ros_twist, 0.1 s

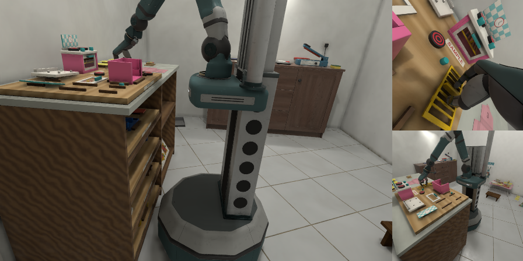R 490 -233 847, -10 -26 -96, 99 -12 -7, 14, tips 15 27 125, 15 67 125, 6 44 74. Base. Camera 141 924 1012, -3 -92 -39, -100 0 6

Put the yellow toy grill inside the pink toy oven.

twist: {linear: {x: 0.000, y: 0.000, z: 0.000}, angular: {x: 0.00, y: 0.00, z: 0.00}}
gripper: {position: 0.011}
thumb: {thumb_x: 0.001, thumb_y: 0.035, thumb_z: -0.005}
index: {index_x: 0.001, index_y: -0.022, index_z: 0.000}
middle: {middle_x: 0.000, middle_y: 0.000, middle_z: 0.000}
cmd_vel: {linear: {x: 0.000, y: 0.000}, angular: {z: 0.00}}
